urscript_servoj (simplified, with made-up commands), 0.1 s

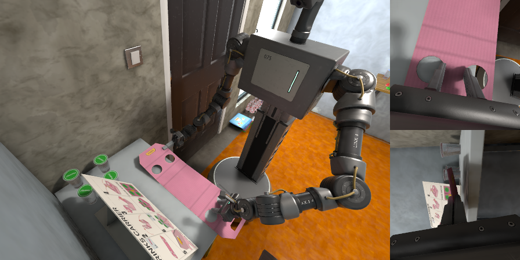R joints -9 10 -5 83 3 17 89, 541 -302 787, 100 6 1, 2 -19 -98, 1. L joints 54 29 -76 71 -51 1 36, 559 121 776, 7 -58 -81, -99 -12 0, 38. Torso joints 788. Base. Camera 911 279 1581, -53 -50 -69, -73 68 6
right: servoj([-0.1497, 0.1760, -0.0875, 1.4507, 0.0598, 0.2890, 1.5523])
right: rq_move(253)
left: servoj([0.9440, 0.5020, -1.3245, 1.2475, -0.8975, 0.0125, 0.6342])
left: rq_move(168)
set_torso([0.788])
set_base([0.000, 0.000, 0.0000])

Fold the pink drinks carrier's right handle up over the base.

right: servoj([-0.1712, 0.2024, -0.1398, 1.5638, 0.1185, 0.2202, 1.3448])
right: rq_move(254)
left: servoj([0.9438, 0.4990, -1.3243, 1.2432, -0.8989, 0.0175, 0.6353])
left: rq_move(176)
set_base([0.000, 0.000, -0.0001])
